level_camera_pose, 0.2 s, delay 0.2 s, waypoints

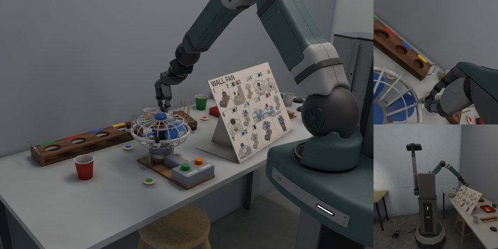R -71 425 1226, 0 100 0, -58 0 81, 3, tips 16 34 124, 17 58 125, 6 45 63. Base. Camera 580, 1 37 93, 100 -2 0
R482606556500600500442500581003t500500500i500500500m500500500 B500500500

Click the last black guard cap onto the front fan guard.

R482607556500600500441500581000t502512496i501489495
